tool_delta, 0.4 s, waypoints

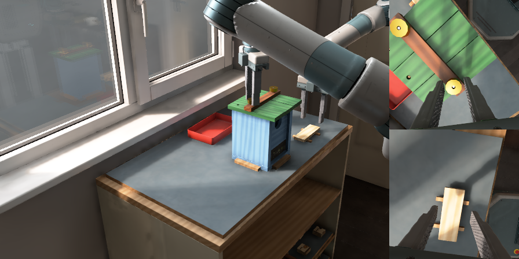R 429 726 1488, -1 100 0, 76 0 -65, 63. L 168 549 1280, 0 100 0, 30 0 -96, 38. Base. Camera 816, -2 45 89, 100 4 0

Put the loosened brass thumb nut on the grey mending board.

R500499500 L500500500500500629500 B500500500
